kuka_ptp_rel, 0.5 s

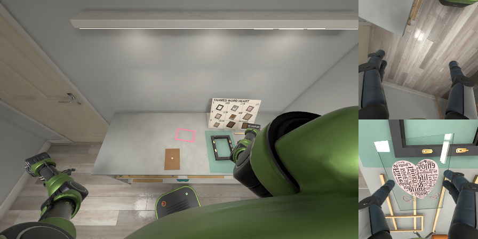R joints 61 23 49 -27 -101 -47, 257 -633 72, 2 3 -100, 97 -24 1, 100, tips 0 -58 145, 12 59 146, -12 59 146. L joints 41 33 50 -27 -113 -45, 442 592 166, 0 0 -100, -100 0 0, 126, tips 0 75 145, 12 -74 147, -12 -74 147. Torso joints 845. Base. Head -20 55. Camera 102 -25 1018, 54 -20 -82, -34 -94 0

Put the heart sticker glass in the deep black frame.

R: PTP_REL {A1 -0.65, A2 0.26, A3 0.06, A4 12.77, A5 -6.90, A6 19.64}
R: GRIP(85.6)
